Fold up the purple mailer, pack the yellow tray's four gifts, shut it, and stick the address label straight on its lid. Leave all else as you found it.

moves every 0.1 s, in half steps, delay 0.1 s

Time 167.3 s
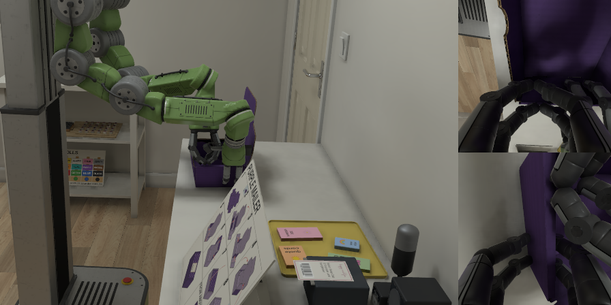C521 R508667638497592538493462592006t518488645i518511646m482512646r482490645e434599618 L487654641504595469599499512000t518505646i518492646m482501644r482515644e422609704

L488538506
L486546506
L484550506
L484550506
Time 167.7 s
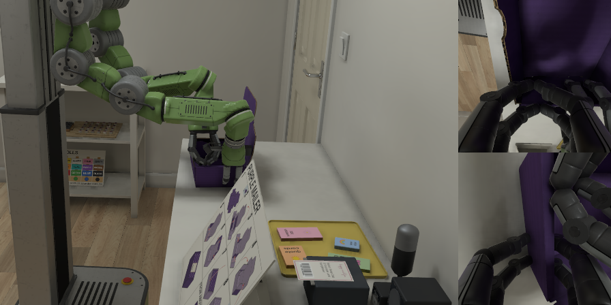C521 R508667638497593538493462592006t518488645i518510646m482512646r482490645e434599618 L487655642506594467599498512000t518505646i518492646m482502643r482515643e421610705

R498496500500500500500
hold
Li500502499
hold
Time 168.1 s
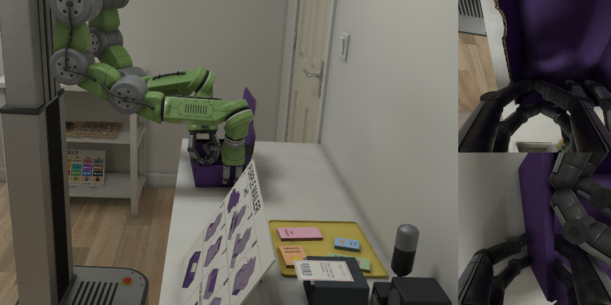C521 R508667639497593537493462592006t518488645i518510646m482512646r482490645e434599618 L487656642507594466599497512000t518505646i518493646m482502642r482516642e420610705

hold
Rt501507497r500508497
Rt500503499i500496498m500495498r500504499
Rt499500500i500499500m500499500r500501500
Rt500499500i500501500m500501500r500499500
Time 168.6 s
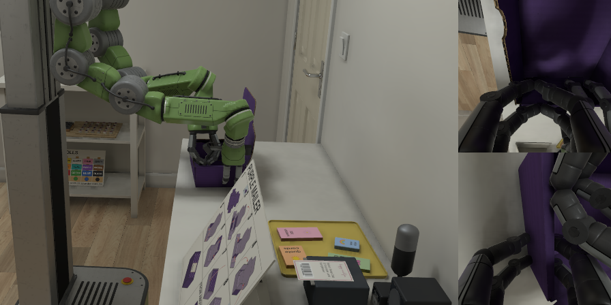C521 R508667639497593537492463592007t518488645i518510646m482512646r482489646e434599618 L487656642507594466599498512000t518505646i518493646m482502642r482516642e420610705

R500498498t500499500i500502500m500502500r500499500
Rt501498500i500503500m500502500r500498500 Lt500498498i500501499
Rt500498500i500503500m500503500
Rt500498500r500498500
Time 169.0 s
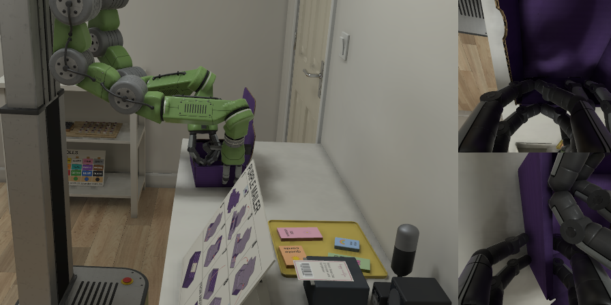C521 R508666639497593538492462592011t518485646i518513646m482514646r482487646e434599618 L487656642506594466599498513000t518506646i518493645m482502642r482516642e420610705

Ri500504500m500503500r500496500 Lt500498499
Rt500498500i500504500r500496500
Rm500502500
Rr500498500
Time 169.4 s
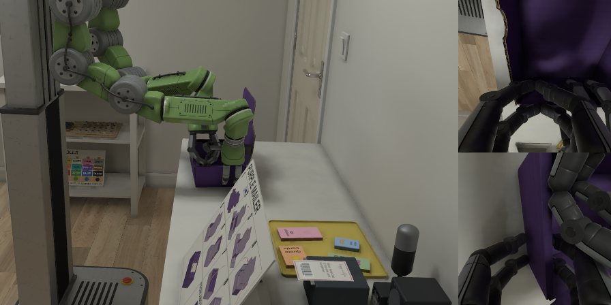C521 R508666639497593538493462592017t518483646i518516646m482517646r482484646e434599618 L487656642506594466599498513000t518506645i518494645m482502642r482516642e420610705

Rt501499501i500501501
L486542502
L490528502
L492514500506500506500t500498499i500499500
L496500500
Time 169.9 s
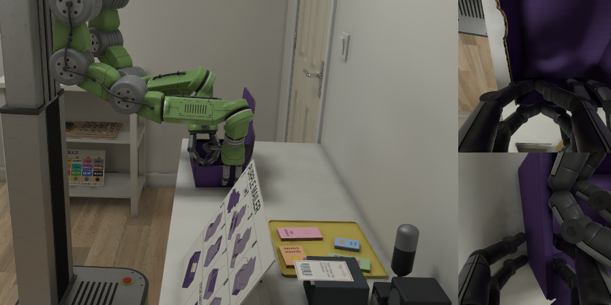C521 R508666638497593538493462592021t519481647i518519647m482518646r482482646e434599618 L487656642506594467599498513000t518506645i518493645m482502643r482516643e421610705

L498488498i500501499
L500476498t500493497i500510496m500507497r500492499
L500472498502500500500t500481488i500527483m500525483r500474487
Lt500477485i500531478m500530477r500468482
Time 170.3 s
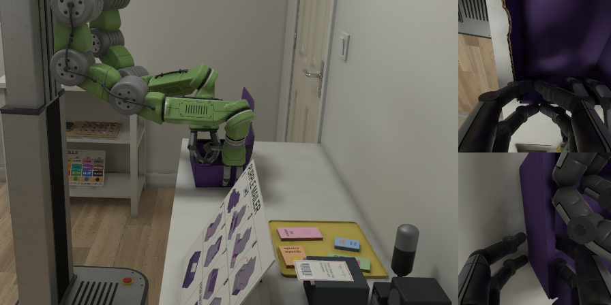C521 R509666638497593538493462592021t519481647i518519647m482518646r482482646e434599618 L487653642504595469599500513000t518505645i518492645m482501644r482515645e422608704

L498496502t500504502i500497503m500493503r500500502
Lt500506502i500495503m500492503
Lm500492503
Lt500502501i500500501m500496501r500497501
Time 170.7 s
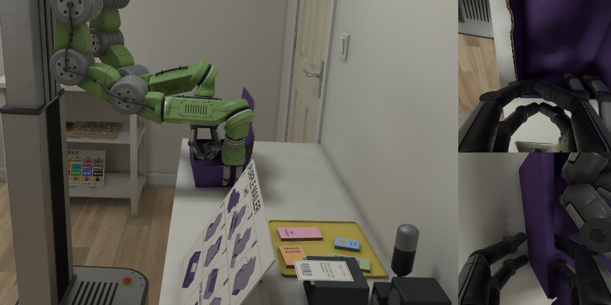C521 R508666638497593538493462592021t519481647i518519647m482518646r482482646e434599618 L487651642504595470599500513000t518507646i518492646m482499645r482514646e422608703

Rt500497500i500503500m500503500r500497500 Lr500496500
Rt500493500i500507500m500508500r500492500 Lt500499500i500503500r500496500
Ri500507500 Lt500498500i500503500r500495500
Lt500497500i500503500m500501500r500495500
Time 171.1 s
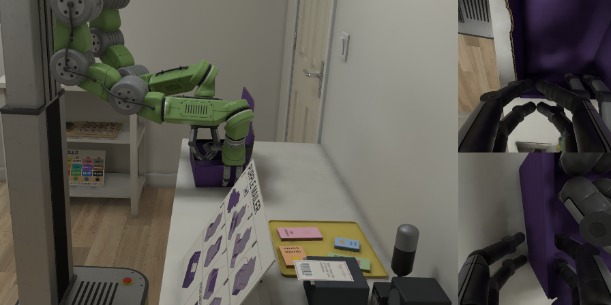C521 R508666638497593538493462592027t519478647i518521647m482521646r482479646e434599618 L487651642504595470599500513001t518509646i518491647m482495646r482510647e422608703

Rm500502500 Lt500497500r500495500
Lt500489494i500519490m500519490r500481490
Lt500477485i500536475m500536476r500465476
Lt500474482i500539470m500540470r500461471
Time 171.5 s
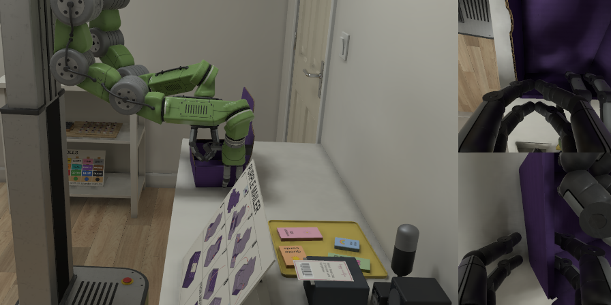C521 R508666638497593538493462592035t519474647i518526647m482526646r482474646e434599618 L487651642504595470599500513000t518506646i518494647m482495647r482506647e422608703

Lt500481488i500530479m500531479r500470480
Lt500489493i500522487m500522487r500479487
Lt500496497i500512494m500512494r500489494
Lt500502500i500502499m500502498r500498498
Li500501499r500498498
L498498504500498500500t500500499m500502498
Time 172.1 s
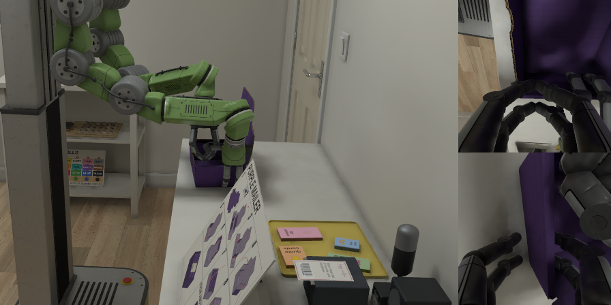C521 R508666638497593538493462592035t519474647i518526647m482526646r482474646e434599618 L487651642504595470599500513000t518507645i518495646m482496646r482508646e422608703

L496488522498488504500
R498498502498498500500t500503500i500496500m500498500r500502500 L493476540494478506500
R498500504490498498500t500509500i500491500m500492500r500508500 L491470550492474508500t500499500
R498500506480498496500t500512500i500487500m500488500r500511500 L493472554494472510500m500502499r500497499
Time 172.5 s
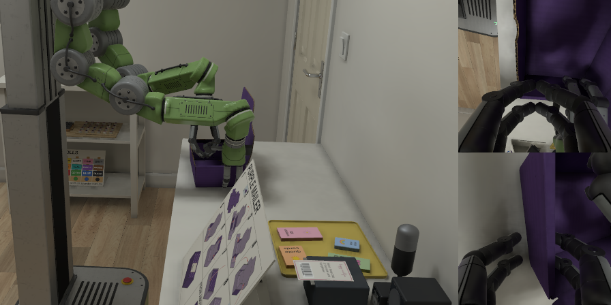C521 R508666638497593537492462592034t519475647i518525647m482526646r482474646e434599618 L487649646505595468598502521000t518508645i518495646m482495645r482508646e420608706

R496502506474496496500t500505500i500494500m500489500r500511500 L501480560492472512500t500503501i500497500m500497500r500502500
R496502506474496496500t500505500i500494499m500495500r500505500 L509490566490470512500t500512501i500487501m500486501r500512501
R498502506474498496500m500496500r500504500 L511494570490470514500t500517501i500480501m500480501r500517501
R500502506474498496500t500508497i500488495m500490496r500509496 L511494572490470514500r500515501
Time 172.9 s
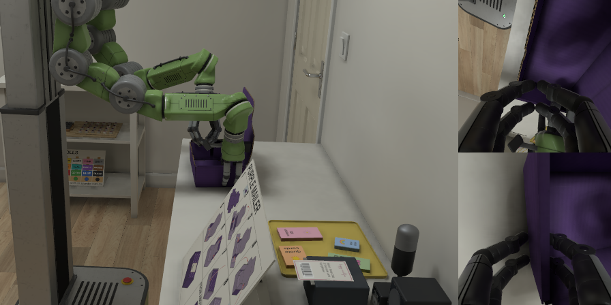C521 R508667639498598522489478597015t519485647i518515647m482514647r482485646e433599621 L487644658504593463590512541006t518513646i518491646m482491646r482511646e416607711

R498504506474496496500t500501500i500499500m500498500r500501500 L513494572490470514500t500506500i500491500m500491500r500508500
R498504506476498498500i500501501r500500501 L511496570490468516500t500501500i500497500
R500504512484510500500t500503500i500498500m500498500r500503500 L511496570490470516500t500499500r500500499
R502506516494520500500t500508497i500490496m500490496r500511496 L511496570490470516500i500501500m500501500r500499500
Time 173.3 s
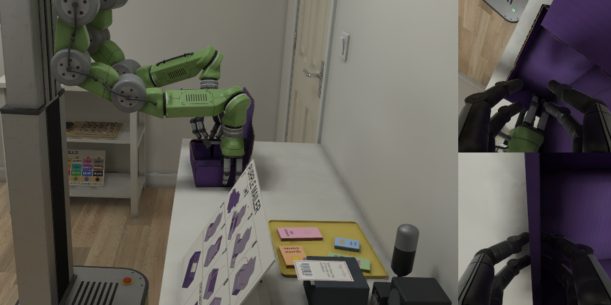C521 R508668639500600503487497599009t519487647i518512646m482512646r482487646e433599625 L490643673503590457577525559034t518525646i518475647m482475646r482525647e415606716

R502508512500516500500t500510495i500488494m500487494r500512494 L513496570490470516500e508496514
R500510504t500506497i500494497m500491496r500506497 L513498568490470518500e514496514
R498514500t500504498i500497499m500494498r500502499 L511502568490472518500t500499500e516494516
R498520500500500500500t500505498i500496499m500493498r500504499 L511504568490472518500i500501500m500501500r500499500
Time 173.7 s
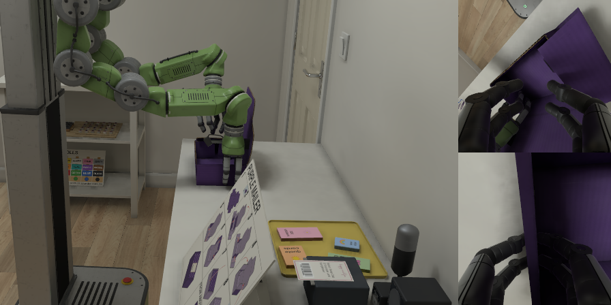C521 R509669642500600500497500600005t519489646i518509645m482511645r482490645e434598626 L493642688503587450558539571032t518524646i518476647m482476646r482524646e416605719

R496524498t500509496i500491496m500488495r500510496 L511512568490472518500
R496520498t500511495i500487494m500485493r500513494 L511514566488472518500
R496518498t500512495i500488495 L511516566486472518500
Rt499513494i500485494m500483492r500516493 L509520564486474518500
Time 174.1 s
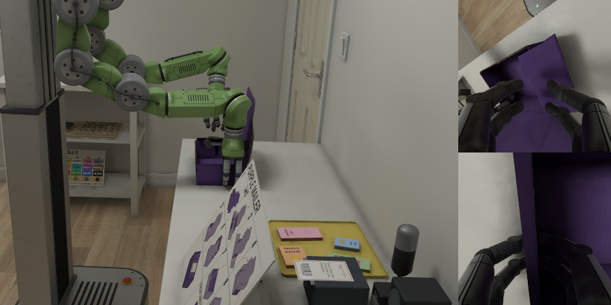C521 R509671642500600500497500600004t519489645i518509644m482510645r482490645e434599627 L495644702502582443536552577031t518523646i518477647m482477646r482523646e419603722

Rt499515493i500482491m500481491r500519491 L511524564486474520500
R496516498i500481491m500480491r500520491 L511526564486474520500
Rt500515493 L511524564486476520500
Rr500520490 L509522560488478520500
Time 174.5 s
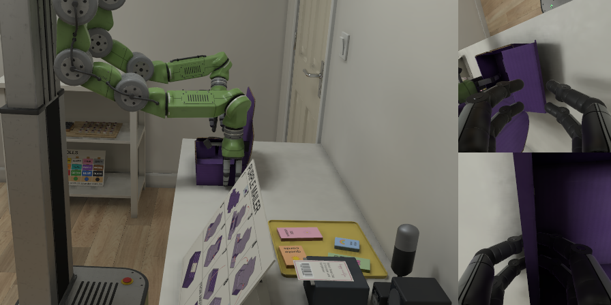C521 R509671642500600500497500600003t518489645i518508644m482510644r482490645e434599627 L498649716502576435512565575030t518523646i518477647m482477646r482523646e425601728

L505514536494486512500
L500506512498494504500
hold
L500498496502500500500
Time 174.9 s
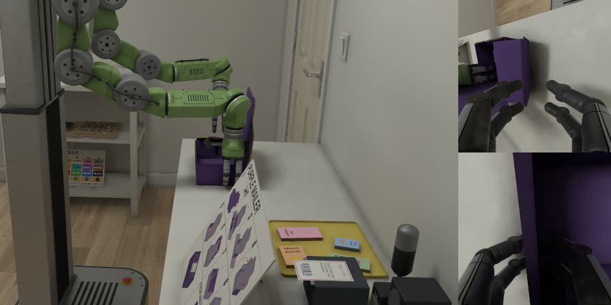C521 R509671642500600500497500600003t519489645i518508644m482510644r482490645e434599627 L499652725502571430498570571030t518523646i518477647m482477646r482523646e429600733

L500502492
L492512474500496500500
L485522452498492500500
L487516440498494500500
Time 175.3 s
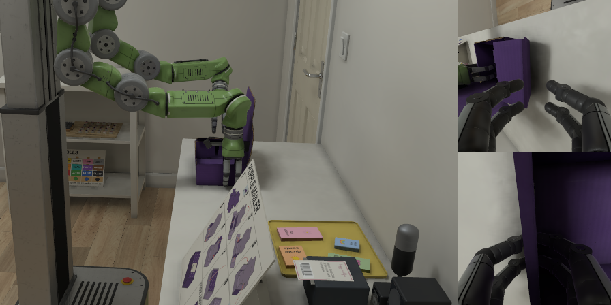C521 R509671642500600500497500600003t519489645i518508644m482510644r482490645e434599627 L498653722503572430497570572030t518523646i518477647m482477646r482523646e428601732

L493504438498496500500t500503500i500496500m500496500r500504500
L499494438502498500500t500509500i500490500m500491500r500509500
L503490440506498500500t500512500i500488500m500488500r500512500
L505490444510500500500
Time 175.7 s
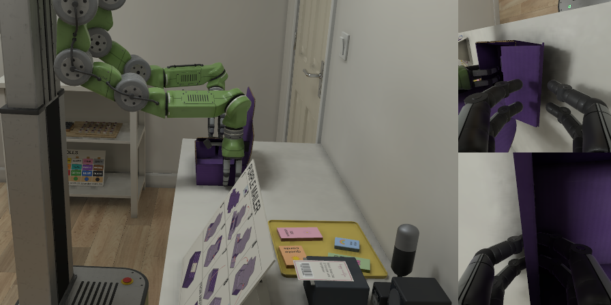C521 R509671642500600500497500600003t519489645i518508644m482510644r482490645e434599627 L496655709505572431494570572038t518527646i518473647m482473646r482527647e421604726

L503494448514500502500i500495500
L505498454518500502500r500503500
L503506460520500502500
L503514466520500502500t500500501
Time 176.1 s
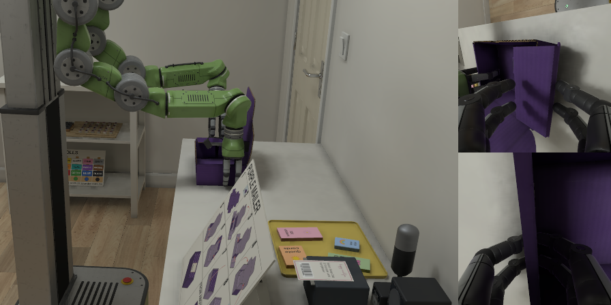C521 R509671642500600500497500600003t519489645i518508644m482510644r482490645e434599627 L497654699505579439494562579055t518536646i518465647m482465646r482536646e419604722

L504518472520500502500i500503500m500502500r500498500
L508520482524500502500i500509500m500508500r500491500
L512518490526500502500i500512500m500512500r500500501
L514514496520500502500i500512500m500512500r500501500
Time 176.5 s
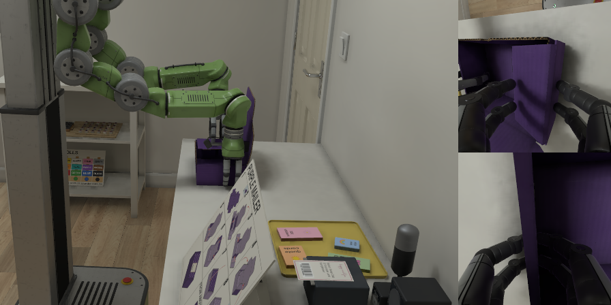C521 R509671642500600500497500600003t519489645i518508644m482510644r482490645e434599627 L498657694504588452493548588053t518537647i518467647m482467646r482535647e419604719

L514514502i500500499m500511501
L514514506504500500500t500492499i500506498m500505499r500488498
L512514506504500500500t500492498m500502498
L514512508t500492498i500507498m500504497r500488498
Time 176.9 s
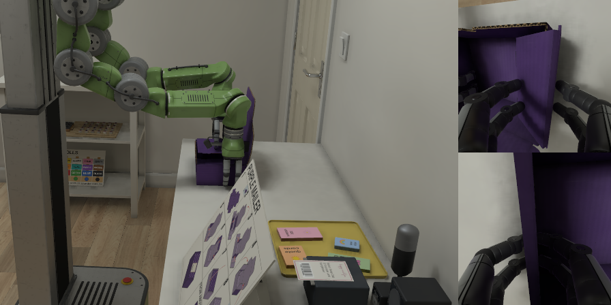C521 R509671642500600500497500600003t519489645i518508644m482510644r482490645e434599627 L501661694503592461493539592043t518535647i518476646m482478647r482534646e422604719

L514514508502498500500m500507498r500492499
L514516508t500497500
L516516508i500505499m500505499
L516514508t500495500i500507499m500507498r500493499
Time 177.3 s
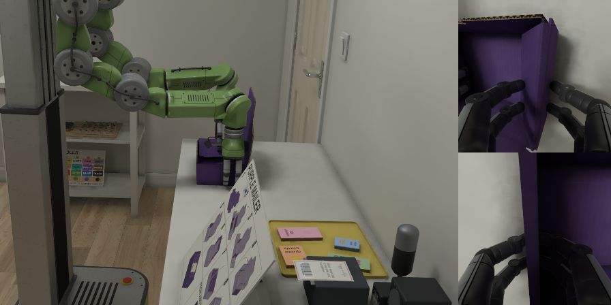C521 R510671642500600501497500600003t519489645i518509644m482509644r482490645e434599627 L503663696503593462492538592032t518528645i518480645m482479645r482525645e425605719

L514512508t500494499i500508499m500508498r500493499
Lt500493499i500509498m500509498r500492498
L502502502t500493499i500510498m500510498r500491498
Lt500493499i500510497m500510497r500491498
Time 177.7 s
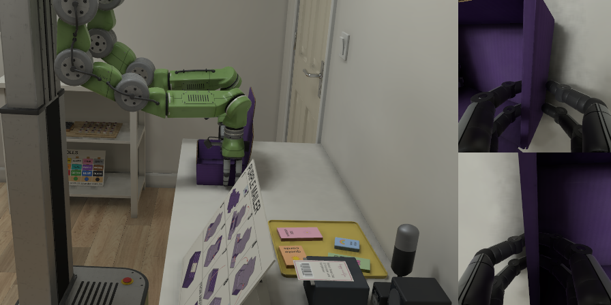C521 R510671642500600500497500600003t519489645i518509644m482509644r482490645e434599627 L506666697503593462492538592019t518522645i518487644m482485644r482518644e428605719

R500500500500500500500 Lt500493499i500511497m500511497r500490498
Lt500493498i500510497m500511497r500488497
Lt500492497i500511496m500511496r500487495
Lt500491497i500511495m500512495r500485494
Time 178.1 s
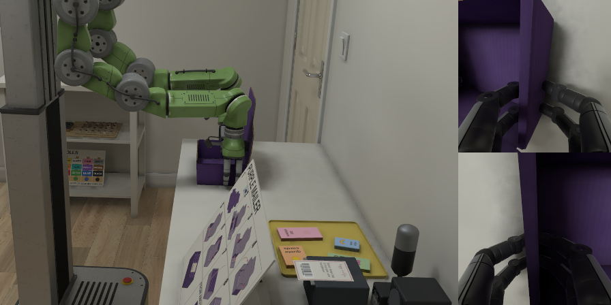C521 R510670642500600500498500600003t519489645i518509644m482509645r482490645e434599627 L507666697503593463492538592008t518517645i518493643m482491644r482514644e428605719

Li500512494m500513494r500484493
R496504498t500513494i500482491m500482491r500518491 Lt500490496i500513494m500514493
R494510498i500483492r500518492 L498500498500502500500t500489496i500515493m500515493r500482492
R492516496500498500500m500482492r500517492 Lt500492497i500511495m500511495r500486494
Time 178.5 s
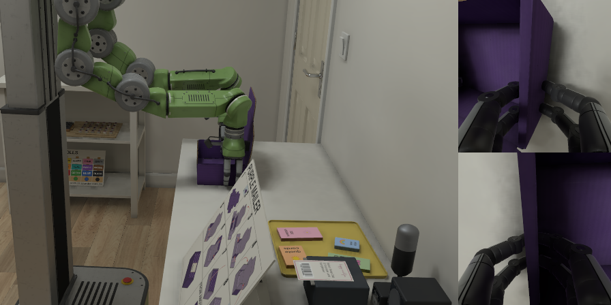C521 R510670642501600500497500600004t519489645i518509644m482509645r482490645e434599627 L506666697503593463492537592006t518516645i518493643m482492644r482514644e427605719

Lt500496499i500506498m500506498r500491497
R492516496r500518492 Lt500499500i500502500m500502500r500495499
Lt500501500i500499500m500499500r500498499
L500500498t500502500i500498500m500498500r500499500
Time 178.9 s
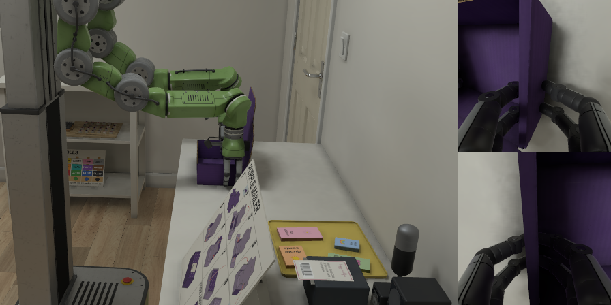C521 R510671642501600500497500600003t519489645i518509644m482509645r482490645e434599627 L506666697503593463493537593008t518516645i518492644m482491645r482514645e428605719

Rt500511495i500485494m500484493r500516493 Lt500499500i500501499m500501499r500497499
Rt500510496i500487495m500486494r500514494 L502500500500502500500t500496498i500507497m500507497r500492497
Rt500507498i500491497m500491497r500509497 L502502502500504500500t500495499i500508497m500508497r500491497
R494512498t500502499i500498499m500498499r500502499 L504502504t500494499i500509497m500509498r500490497
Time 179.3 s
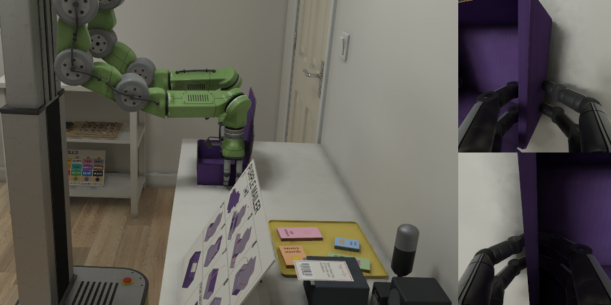C521 R510671642501600500497500600004t519489645i518509644m482509645r482489645e434599627 L507666697502593463494537593008t518516645i518492644m482491644r482514644e428605719

R494506500t500499500i500501500m500501500r500499500 L504502504500504500500t500496499m500508497
R496502500500498500500t500499500i500501500m500501500r500499500 L502502506i500510496m500509497
R498490500t500498500i500501500m500502500r500499500 L500502506500502500500m500509496
R498458500t500497500i500502500m500503500r500498500
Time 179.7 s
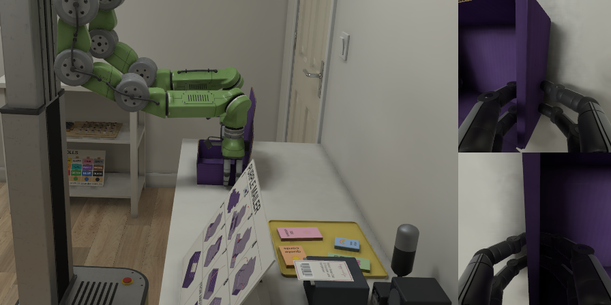C521 R510670642501600500496500600008t519488646i518511645m482511645r482487645e434599627 L508666698502593462496538593007t518515645i518492645m482490645r482513644e429604719

R496430500502498498500t500494500i500506500m500507500r500494500
R490422498504494498500t500494501i500508501m500509501r500493501
R484426496508490498500t500495501i500508502m500507502 Li500508497
R478428496514484498500i500507502
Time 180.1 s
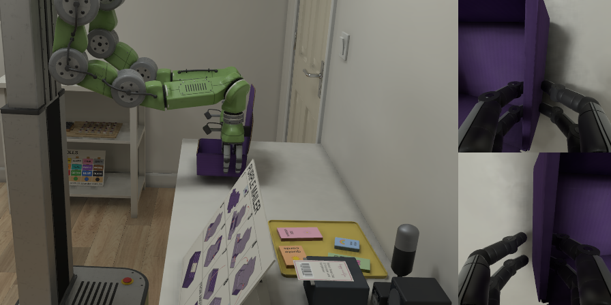C521 R509657642502600502493498600022t519481646i518519646m482519645r482482646e432596626 L508666699502593462496538593006t518515645i518493644m482491644r482513645e429604720

R476438496516482498500i500502501r500498501
R484464498i500499500
Rr500499500 L498502500i500509496
hold
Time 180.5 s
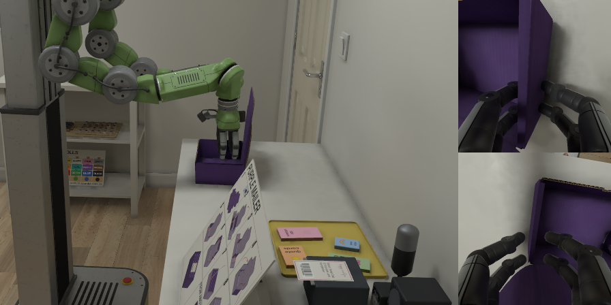C521 R505647642504599510485490598026t519480647i518522647m482521647r482479647e427593624 L507666698502593463496537593007t518515645i518492645m482491645r482513645e429604719

hold
R488496516504484500500t500504500i500496500m500496500r500504500
R480492532506468498500t500505500i500494500m500495500r500505500
R477490540506462496500t500505500m500495500
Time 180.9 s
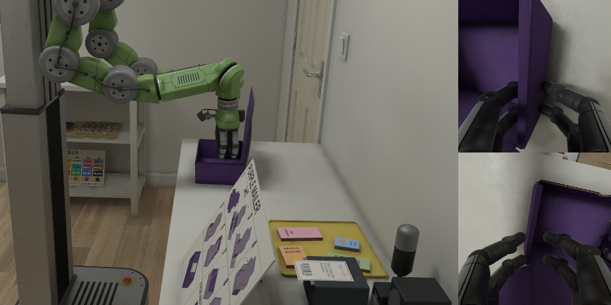C521 R504646644503599512477489597022t519482647i518520647m482520647r482481647e427593624 L508666698502593463496537593007t518515645i518492645m482491645r482513644e429604719

R477490540506464496500t500505500i500494500m500494500r500505500
R477492540506464496500t500505500i500494500m500494500r500505500
R479490540506464496500t500505500i500494500m500494500r500505500
R477492542508462496500t500505500i500494500m500494500r500505500
